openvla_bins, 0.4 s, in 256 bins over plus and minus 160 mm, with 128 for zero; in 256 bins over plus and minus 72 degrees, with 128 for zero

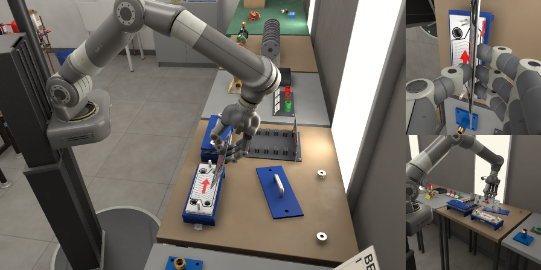R 73 49 1007, -29 74 61, 94 35 3, 0, tips 0 -13 175, 30 10 178, 0 10 178, -30 10 178. Base. Camera 1647, -5 -82 -58

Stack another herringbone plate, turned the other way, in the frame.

101 169 122 130 120 139 0 128 128 128 128 128 128 128 128 128 128 128 128 128 128 128
